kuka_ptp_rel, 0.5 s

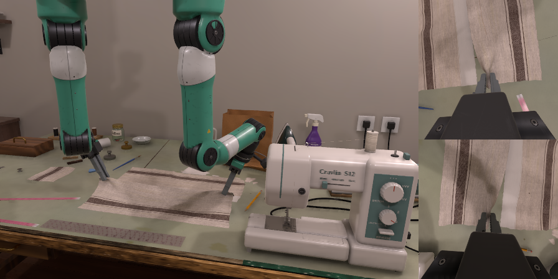R joints 27 -7 111 -158 109 66, 225 -214 65, 7 37 -93, 99 5 9, 9. L joints 41 -8 112 -157 111 57, 198 258 65, 12 -37 -92, -99 -5 -11, 9. Torso joints 436. Base. Camera -778 -479 530, 92 30 -26, 31 -95 1

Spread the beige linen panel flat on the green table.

R: PTP_REL {A1 -9.87, A2 12.38, A3 -11.30, A4 -0.07, A5 -2.35, A6 8.10}
R: GRIP(8.1)
L: PTP_REL {A1 -5.64, A2 12.64, A3 -11.34, A4 0.45, A5 -0.82, A6 6.95}
